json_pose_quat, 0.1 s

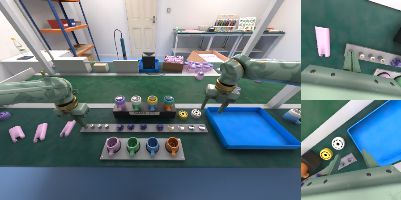R 568 -298 94, -1 0 -100, -34 -94 0, 66. L 515 327 44, 0 0 -100, 0 -100 0, 1. Base. Head 0 42. Camera 231 0 456, 74 0 -67, 0 -100 0
{"right": {"position": [0.568, -0.298, 0.094], "rotation": [0.001, -0.985, 0.173, 0.004], "gripper": 0.066}, "left": {"position": [0.515, 0.327, 0.044], "rotation": [0.001, 1.000, -0.001, -0.001], "gripper": 0.001}, "base": [0.000, 0.000, 0.000], "head": [0.001, 0.734]}

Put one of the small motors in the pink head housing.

{"left": {"position": [0.516, 0.327, 0.049], "gripper": 0.000}, "head": [0.003, 0.733]}
